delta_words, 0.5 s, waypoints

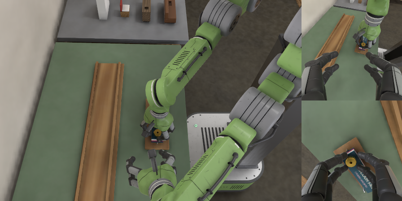R 46 871 432, 0 100 0, -86 0 51, 23, tips 18 -17 147, 18 22 147, -18 20 147, -18 -17 146. L 13 731 268, -18 70 69, 97 0 25, 67, tips 18 42 147, 18 -41 147, -18 -42 147, -18 42 146. Base. Camera 931, 2 84 55, 100 -3 0

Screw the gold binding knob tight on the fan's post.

R right 1 up 5 ccw 41 close 5t500500500i500495499m500497500r500500501 L right 1 open 1t500500500i500500500m500500500r500500500 B500500500
